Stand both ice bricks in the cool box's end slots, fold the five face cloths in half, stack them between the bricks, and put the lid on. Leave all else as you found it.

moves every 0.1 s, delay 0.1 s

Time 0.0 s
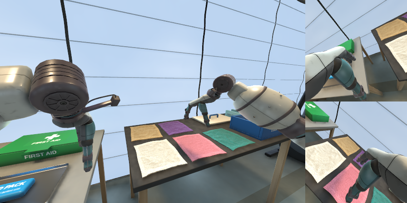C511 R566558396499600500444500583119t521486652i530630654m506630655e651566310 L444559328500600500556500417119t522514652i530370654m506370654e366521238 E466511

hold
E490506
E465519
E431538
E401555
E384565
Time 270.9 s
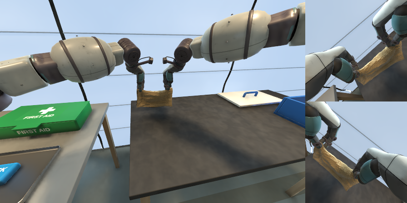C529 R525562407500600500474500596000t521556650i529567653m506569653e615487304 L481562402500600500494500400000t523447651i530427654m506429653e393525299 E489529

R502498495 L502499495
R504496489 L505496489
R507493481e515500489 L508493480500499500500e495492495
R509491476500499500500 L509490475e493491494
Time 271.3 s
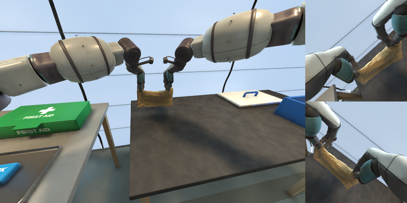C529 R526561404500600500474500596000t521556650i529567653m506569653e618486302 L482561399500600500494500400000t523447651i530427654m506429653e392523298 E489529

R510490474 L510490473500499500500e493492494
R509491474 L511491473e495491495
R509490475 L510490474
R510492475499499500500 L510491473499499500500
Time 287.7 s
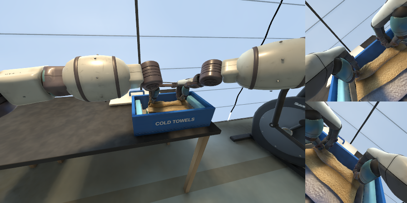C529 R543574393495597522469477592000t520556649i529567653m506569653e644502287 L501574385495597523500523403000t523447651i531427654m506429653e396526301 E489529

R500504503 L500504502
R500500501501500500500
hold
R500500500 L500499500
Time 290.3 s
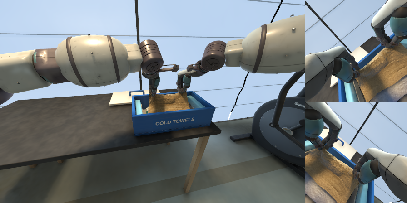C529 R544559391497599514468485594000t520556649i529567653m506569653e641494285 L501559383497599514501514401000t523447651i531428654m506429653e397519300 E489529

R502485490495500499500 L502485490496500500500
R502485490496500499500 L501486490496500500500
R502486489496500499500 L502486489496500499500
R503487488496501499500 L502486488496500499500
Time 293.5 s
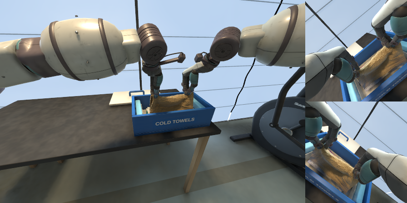C529 R547555375500600502469499595000t520556650i529567653m506569652e646494278 L504555368499600502500502400000t523447651i531428654m506429653e396515299 E489529

R498502513503500501500 L497500513503500500500
R498503513503500500500 L498502512504500501500
R498505512503500501500 L498505512504500501500
R498507510503500501500 L498507511503500501500
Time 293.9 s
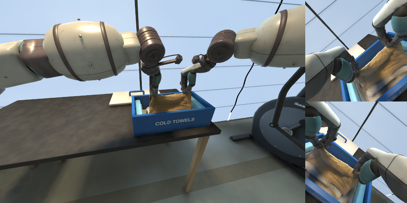C529 R546556381499600506469494595000t520556650i529567653m506569652e644493280 L502556374499600506500506400000t523447651i531428654m506429653e396516299 E489529

R499509509504500501500 L498509510503500500500
R499509509 L499510509503500500500
R498510509503500501500 L498510509503500501500
R498509509504500501500 L499510508503500501500e500502500
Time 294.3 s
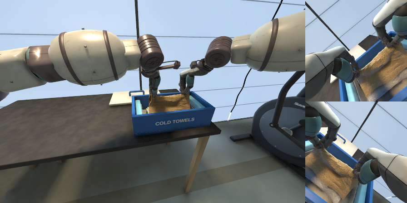C529 R545560385498599510469490595000t520556649i529567653m506569653e643494282 L502560378498599510500510400000t523447651i531428654m506429653e396519300 E489529

R498511508504500501500 L499510508504500501500
R499510507504500501500 L499510508504500500500
R499511507503500500500 L498511507504500500500
R498512507503500500500 L498512507503500500500
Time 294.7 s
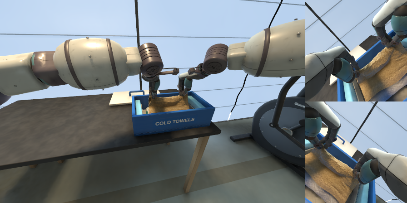C529 R545564388497599514469485594000t520556649i529567653m506569653e643496283 L501564381497599514500514401000t523447651i531428654m506429653e396520300 E489529

R498512507504500501500 L499513506503500501500
R499512506504500501500 L499513506504500501500
R500512505503500501500 L500512505504500501500
R499513505503500501500 L499512505503500501500
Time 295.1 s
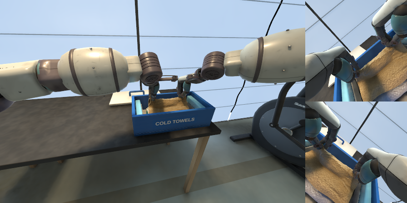C529 R544569391496598519470481593000t520556649i529567653m506569653e643498285 L501569384496598519500519402000t523447651i531428654m506429653e395523300 E489529

R499513505503500501500 L499513505503500501500e500505501
R499512504503500500500 L499513505503500500500e499503500
R500510503503500500500 L500511503e499503500
R500507502 L499508502502500500500e500506501
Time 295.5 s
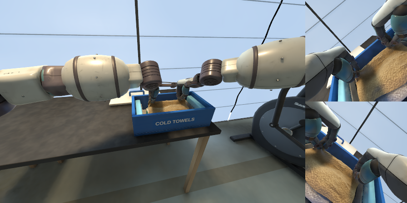C529 R544574393495597523470477592000t520556649i529567653m506569653e643501287 L500574386496597523500523403000t523447651i531428654m506429653e395526301 E489529

R500505501
hold
hold
hold
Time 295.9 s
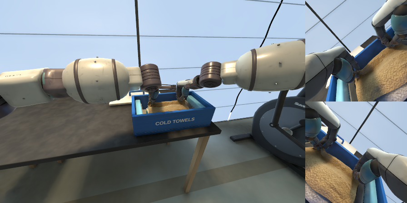C529 R544575394495597524470476592000t520556649i529567653m506569653e643502287 L500575386495597524499524403000t523447651i531428654m506429653e395527301 E489529

R500499500
R500499500t503513495i500488495m500495499 L500499501t501483493i498516494m500505498
R500499500t502497501i501499499m500501501 Lt500499499i498506498m500500501
R500499500t501489503i501504501m500503501 L500498500t499508502i499500500m500498501
Rt501484503i501508501m500508501 Lt499514502i500495500m500494501
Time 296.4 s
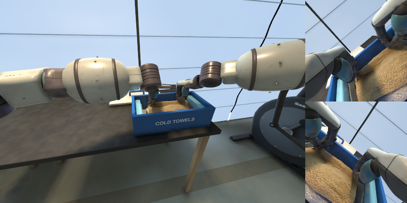C529 R544575394495597524470476592000t521555650i529568653m506569653e643502287 L500575386495597524499524403000t522448651i530428654m506429654e395526301 E489529

R500498500t501490503i500504501m500503501 Lt499510502i500497501m500497501
Rt500493501i500505501m500504501 L500499500t500507500i500496500m500496500
R500499500t500494500i500506500m500505500 Lt500506500i500495500m500495500
Rt500494500i500506500m500506500 Lt500504500
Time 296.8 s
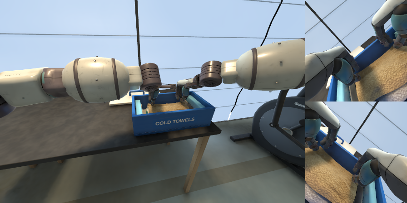C529 R544574394495597524470476592014t521541653i530575655m506575655e643501287 L500574386495597524499524403017t521461653i530424654m506424654e395526301 E489529

hold
hold
hold
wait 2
R500495500t500499500i500501500 L500495500t500501500
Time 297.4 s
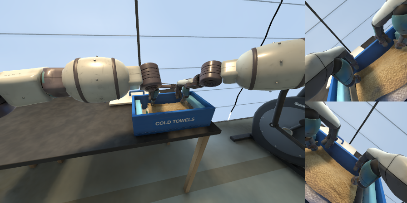C529 R544574394495597524470476592024t521536653i530580655m506581654e643501287 L500574386495597524499524403024t521464653i530420655m506420655e395526301 E489529

R500490500m500501500 L500490500i500499500m500499500
R500483500t500498500i500502500 L500483500499500500500t500502500i500498500m500498500
R501480500499500500500i500501500m500501500 L500480499i500499500m500499500e503487499
R502478499496500499500i500501500m500501500 L500478499496500499500i500499500m500499500e504485499
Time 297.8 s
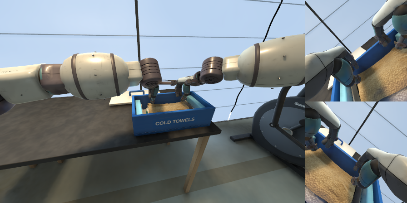C529 R544568394495597523470476592027t521534653i530582655m506581655e643499286 L500568386495597524500524403027t521465653i530418655m506418655e396523300 E489529

R503478498493499499500t500499500i500501500m500502500 L500477497494499499500t500501500i500499500m500499500
R503478497493499498500t500499500 L499478495492499498500t500501500
R504480495493499498500 L498480494492499499500i500499500m500499500
R504484495494499498500 L498484494493500499500
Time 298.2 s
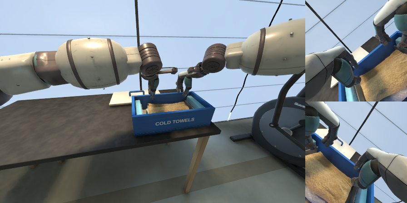C529 R545560392497599514468485594029t521533653i530583655m506583655e641494284 L500560384497599514501514401029t521466653i530417655m506417655e396519300 E489529

R503488495495499499500 L499488495495500499500
R502494497 L499494497
hold
L500500500
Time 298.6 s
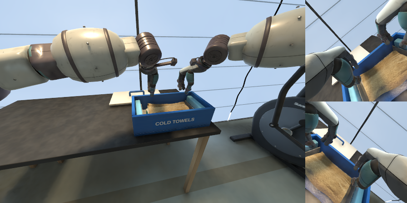C529 R546557391498599510467490594029t521533653i530583655m506583655e641492283 L499557382498600509501509400029t521466653i530417655m506417655e396518300 E489529

hold
R501500500 L500500501t500501500i500499500m500499500
R506498498499500500500 L497500507500498500500
R512497495498499500500e510509493 L493500515501497500500t500502500i500499500m500499500e502498501
R521495492498499500500 L488501524501496500500t501502500i500498500m500498500e503500501
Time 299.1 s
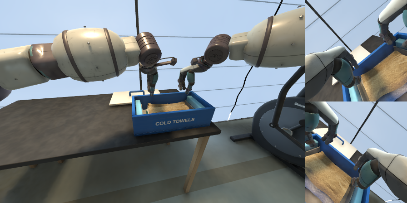C529 R548556390498600509466491594029t521533653i530583655m506583655e643493282 L498557385498599510503510401031t521467653i530416655m506416655e397517300 E489529

R527495489497498499500 L485500531501495499500i500499500m500499500e504501503
R529493487497498499500 L483501535501493499500t500502500i500498500m500498500e506502505
R529495486496498499500 L482501535501493500500
R530496486496498499500 L482501535502494500500t500503500i500497500m500497500
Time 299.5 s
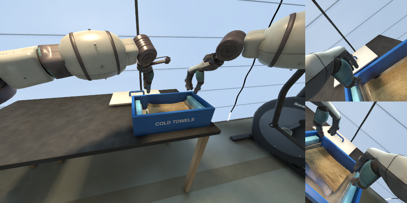C529 R558554385499600506464494593029t521533653i530583655m506583655e649497277 L493557397498599510511510401035t521469653i530414655m506414655e399518301 E489529

R530495487496498499500 L482500536502494499500t500501500i500499500m500499500
R529497486496498499500 L481502535502495499500t500503500i500498500m500498500e508504505
R529499485497498499500 L481502534501497500500t500502500e508503504
R529500484498498499500 L480503533t500503500i500498500m500498500e506504503
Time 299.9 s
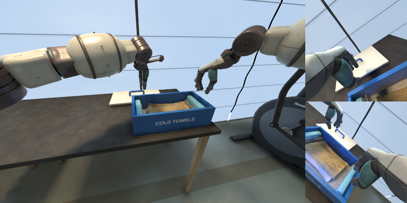C529 R570552379499600501462499592029t521533653i530583655m506583655e656504269 L485557411498599511518511402039t521472653i530412655m506412655e403519303 E489529

R529499484499497500500 L479504533t500501500e507505504
R529500484 L479509532t500502500i500498500m500498500
R529500484500498500500e515532482 L479509533
R528501483500498499500e514534482 L480511532t500502500i500498500m500498500
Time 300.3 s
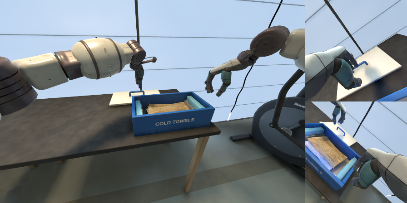C529 R582553373499600500459499591029t521533653i530583655m506583655e663515261 L477560425498599511518511402044t521474653i530410655m506410655e406523305 E489529

R528500484499497499500e512533484 L481512533
R528499484499497500500 L485512533t500502500
R528500483499498500500 L487515534i500499500m500499500
R528500482500498500500 L491519533
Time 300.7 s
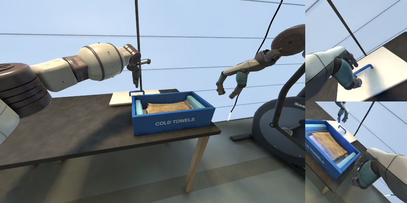C529 R594553365499600500455499589029t521533653i530583655m506583655e669529254 L469564438498599511518511402047t521476653i530408655m506408655e412526308 E489529

R527500483500498499500 L493522530e527512510
R522500486499498499500 L495521523e522509507
R516499489 L497516516
R508499494499499500500 L499509509
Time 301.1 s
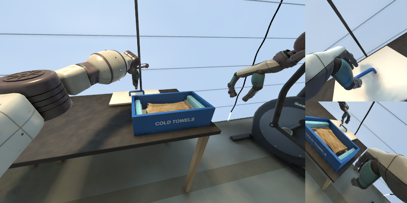C529 R604553359500600500453500588029t521533653i530583655m506583655e671543248 L467572449498599511518511402048t521476653i530408655m506408655e423531312 E489529

hold
hold
hold
L500503500t501500500
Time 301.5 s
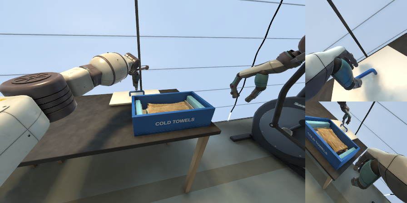C529 R606553358500600500452500588029t521533653i530583655m506583655e672545247 L466574451498599512518512402048t521476653i530408655m506408655e426533313 E489529

L501507501t501499500i500501500m500501500
L502512501
L502515502t500498500i500502500m500502500
L501517502t500498500
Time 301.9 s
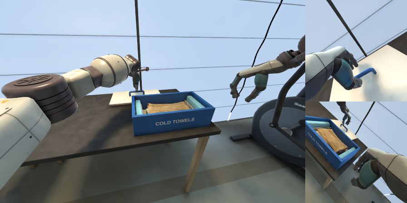C529 R606553358500600500452500588029t521533653i530583655m506583655e672545247 L467578451498599512518512402046t521475653i530409655m506409655e426535313 E489529

L500517502t500493499i500505499m500503499
L500516502t500498500i500502500m500502500
L499515502t500497500i500503500m500502500
L499514502t501491499i500506499m500504499
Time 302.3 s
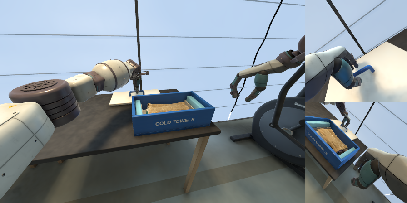C529 R606553358500600500452500588029t521533653i530583655m506583655e672545247 L467585452498599512518512402039t522471653i530412654m506411655e427539314 E489529

L499510501t500501500i499500500m500501500
L500505500t499502500i500498500
L500501500501501501500i500497501
hold
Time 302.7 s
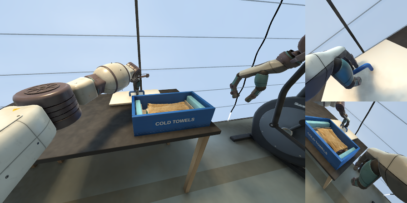C529 R606553358500600500452500588029t521533653i530583655m506583655e672545247 L467588452498599512518512402037t521470653i530413654m506413654e427541314 E489529

L500500500500500500500
Lt500499501i500502500m500502500
Lt500500501i500501500m500501500
Lt501493499i500506499m500503499
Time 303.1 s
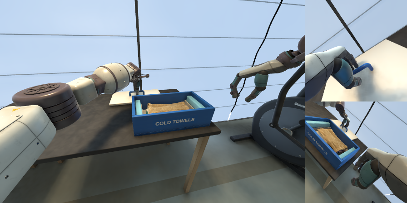C529 R606553358500600500452500588029t521533653i530583655m506583655e672545247 L467588452498599512518512402036t521470653i530414655m506414654e427541314 E489529

Lt500498500i500502500m500501500
Lt500496499i500502500m500501500
Lt501489497i500506498m500504499
Lt500499500i500502500m500502500
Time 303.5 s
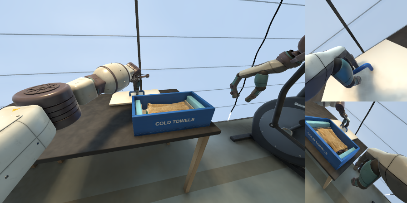C529 R606553358500600500452500588029t521533653i530583655m506583655e672545247 L467588452498599512518512402030t521466653i530417654m506415654e427541314 E489529

Lt500500501i500502500m500504500
Lt500499500i500501500m500501500
Lt500502501i500500501m500500501
Lt500499500i500500501m500500501
Lt501490498i500506499m500504499
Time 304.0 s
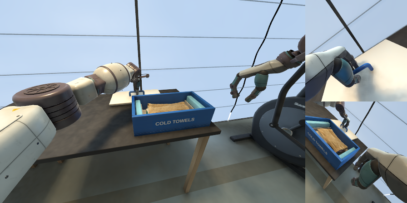C529 R606553358500600500452500588029t521533653i530583655m506583655e672545247 L467588452498599512518512402024t522463653i530420655m506418655e427541314 E489529

Lt500500501i500502500m500502500
Lt499500501i500502500m500504500
Lt500497499i500503499m500502499
Lt501486496i500510497m500506498
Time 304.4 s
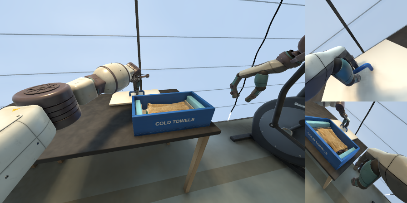C529 R606553358500600500452500588029t521533653i530583655m506583655e672545247 L467588452498599512518512402016t522460653i530424654m506423654e427541314 E489529

Lt500500501i500501500m500501500
Lt499505501i500496501m500498501
Lt501493498i500503499m501500500
Lt502478492i500514495m500507497
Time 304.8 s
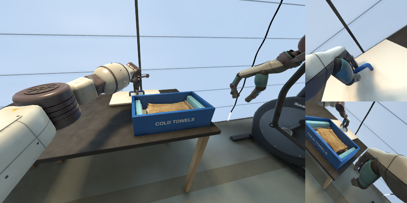C529 R606553358500600500452500588029t521533653i530583655m506583655e672545247 L467588452498599512518512402013t522458652i530425654m506423654e427541314 E489529

Lt503474490i499517494m500509496
Lt502478492m500506498
Lt503477491i499516494m501507498
Lt504472488i500519492m501508497
Lt504471487i500520491m500509496
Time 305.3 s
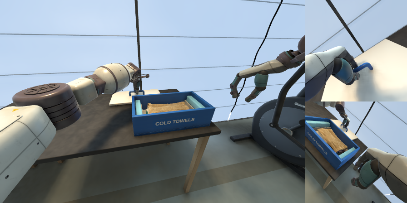C529 R606553358500600500452500588029t521533653i530583655m506583655e672545247 L467588452498599512518512402004t522452651i529428653m506427653e427541314 E489529

Lt504470487i500522491m500510496
hold
hold
hold
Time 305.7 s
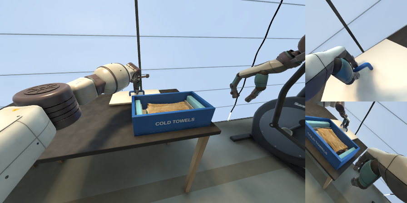C529 R606553358500600500452500588029t521533653i530583655m506583655e672545247 L467588452498599512518512402003t522452651i531429653m506427653e427541314 E489529

hold
hold
hold
L500496499
hold
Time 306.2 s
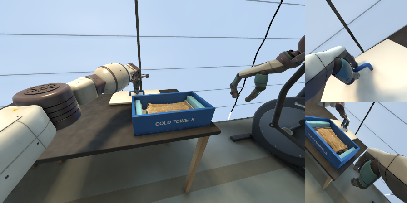C529 R606553358500600500452500588029t521533653i530583655m506583655e672545247 L467588452498599512518512402003t522451651i531429653m506427653e427541314 E489529

hold
hold
L500492500
L500485500
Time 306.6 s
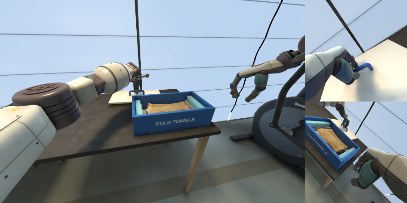C529 R606553358500600500452500588029t521533653i530583655m506583655e672545247 L467587452498599512518512402003t522451651i531429653m506427653e426540314 E489529

L500476499e501485500
L500470498
L500466497m501511495
L501466496
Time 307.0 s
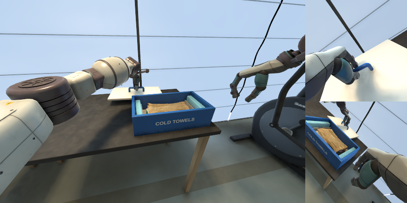C529 R606553358500600500452500588029t521533653i530583655m506583655e672545247 L467576452498599512518512402003t522451651i531429653m506427653e427534313 E489529

L503469494
L504469493
L504469491
L505470489e494482496
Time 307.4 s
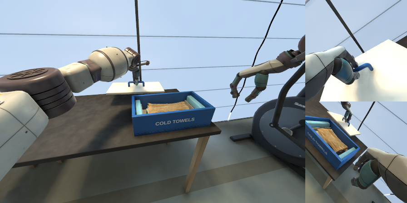C529 R606553358500600500452500588029t521533653i530583655m506583655e672545247 L468565450498599512518512402003t522451651i531429653m507427653e426530313 E489529

L508472486e492482495
L510474484e491483494
L512477482
L513479481
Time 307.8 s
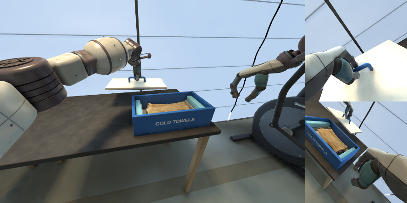C529 R606553358500600500452500588029t521533653i530583655m506583655e672545247 L472554443497599512518513402002t522451651i531429653m507428653e422522310 E489529

L516483480t505471487i498522490m500512495
L517484479
L518487477
L519491476t505476488i500519492m500504498e492492496
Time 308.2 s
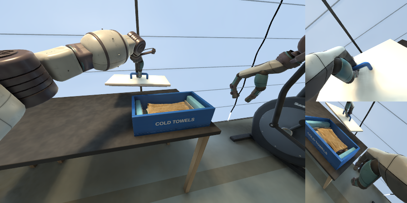C529 R606553358500600500452500588029t521533653i530583655m506583655e672545247 L477549436497599513518513402000t521444649i528432652m507435651e419519309 E489529

L519494476e494490496
L520495477t505475488
L520495477i502520492
L521497477m500505499
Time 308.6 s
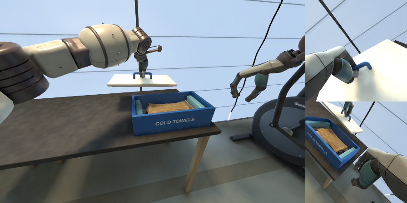C529 R606553358500600500452500588029t521533653i530583655m506583655e672545247 L486546425497599513518513402000t520445649i526432653m506435651e415515307 E489529

L521497477i503521491m500505498
L522497478t506474487e500495498
L521497478i504521491e502493499
L521497478e503492499
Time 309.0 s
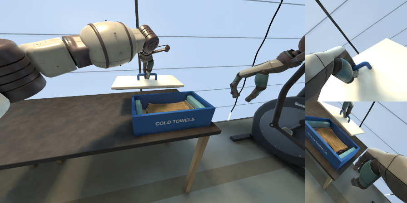C529 R606553358500600500452500588029t521533653i530583655m506583655e672545247 L495546416497599512518513402000t520445649i526432653m506436651e415514306 E489529

L521497477e502495499
L521498476m501505498e502495499
R500499500 L521498477e503494499
L520498477
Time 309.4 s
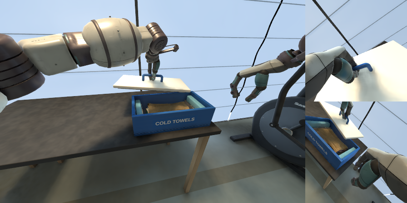C529 R606553358500600500452500588029t521533653i530583655m506583655e672545247 L503545407497599513518513402000t520445650i528433653m507436651e416511306 E489529

L520499476
L520499476t505473487
L520499476
L519499476e505495500
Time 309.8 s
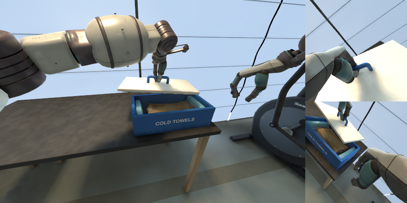C529 R606553358500600500452500588029t521533653i530583655m506583655e672545247 L511546398497599512518513402000t521445650i528433653m507435651e417511306 E489529

L519499476i500521491e504494499
L519500476m500506497e505493499
L519501476i502522490e507494500
L519500477
